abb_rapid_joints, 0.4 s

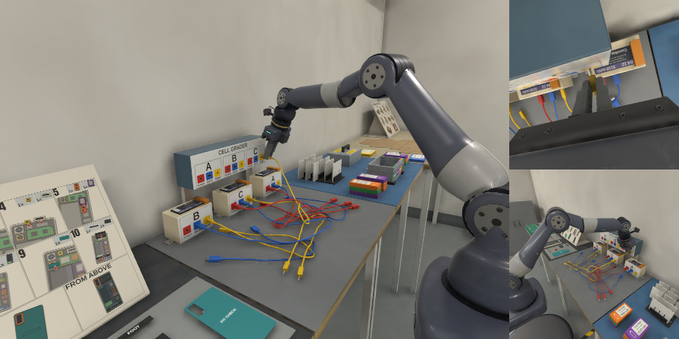R joints 18 51 43 9 62 -20, 722 -183 168, 42 0 -91, 0 -100 0, 10. Torso joints 417. Base. Camera 141 654 410, 59 -76 -28, -80 -60 -4
MoveAbsJ [17.9,50.8,43.5,8.6,62.3,-20.3], vmax, fine, tool0;
g_MoveTo 9.8;
Set_torso [417.4];
Set_base [0.0,0.0,0.0];

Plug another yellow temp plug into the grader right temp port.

MoveAbsJ [17.1,55.3,35.4,7.6,65.1,-18.9], vmax, fine, tool0;
g_MoveTo 0.0;
Set_base [-0.4,0.0,0.0];
